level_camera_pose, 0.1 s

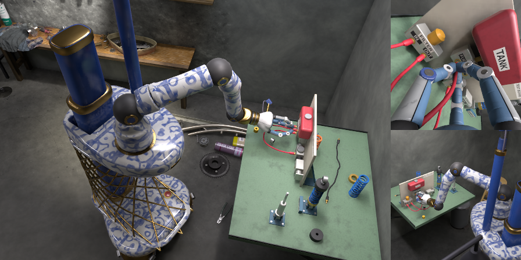R 412 1148 961, 97 21 -15, -3 -50 -87, 1, tips 0 -5 147, 6 3 145, -10 9 147. Base. Camera 1923, 0 77 64, 100 0 0
R603787490597521485497450413001t500500500i500500500m500500500 B500500500

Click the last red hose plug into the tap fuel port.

R604787490597521485497450413029t500524484i474486478m530479475
